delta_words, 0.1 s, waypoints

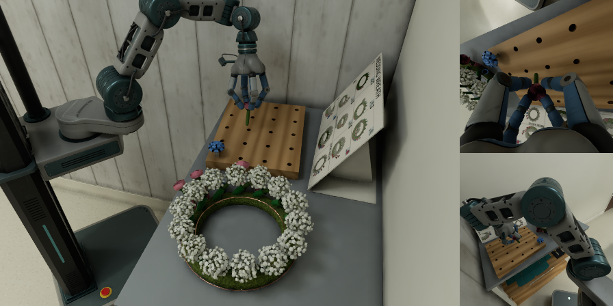R 49 656 1021, 3 93 -38, 97 6 23, 30, tips 0 -25 156, 25 0 157, 0 24 157, -25 0 157. Base. Camera 796, -1 65 76, 100 2 0

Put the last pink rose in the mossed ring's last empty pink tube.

R right 24 down 7 near 100 tipnear 9 ccw 8 tipleft 7 close 14t500515494i479500489m500478489r521500490 B500500500
